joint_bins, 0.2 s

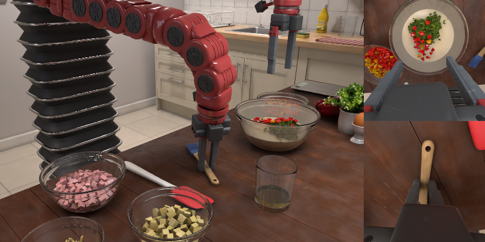R joints -3 26 -3 1 5 -30 40, 660 -63 14, -15 9 -98, -52 -85 0, 16. L joints 45 34 -27 2 10 -35 12, 682 206 220, 0 0 -100, 0 -100 0, 80. Torso joints 726. Camera 1125 -613 415, -66 66 -37, 71 71 0

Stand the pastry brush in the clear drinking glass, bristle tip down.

143 131 117 127 125 126 134 1 128 128 128 128 128 128 128 255 127
